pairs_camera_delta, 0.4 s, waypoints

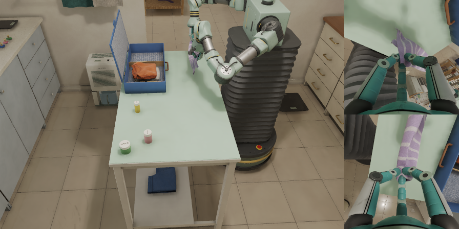R 150 -498 1852, 2 94 33, -98 -4 19, 5, tips 0 -11 146, 11 4 146, -7 5 147. L 160 -354 1688, -1 45 89, -98 -20 9, 2, tips 0 15 146, 5 0 148, -6 -2 148. Base. Camera 1855, -1 -75 -66

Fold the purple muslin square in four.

R: position x=+30 y=+9 z=+10 rotation rx=+0.1 ry=+1.3 rz=+0.4 grip=-5 thumb thumb_x=+0 thumb_y=+7 thumb_z=-3 index index_x=-11 index_y=-4 index_z=-6 middle middle_x=+10 middle_y=-7 middle_z=-6 | L: position x=+29 y=+9 z=+10 rotation rx=-0.1 ry=+0.1 rz=-0.1 grip=+1 thumb thumb_x=+0 thumb_y=-5 thumb_z=-2 index index_x=-14 index_y=+5 index_z=-8 middle middle_x=+13 middle_y=+6 middle_z=-7 | base forward=+0 left=+0 turn_left=+0.0
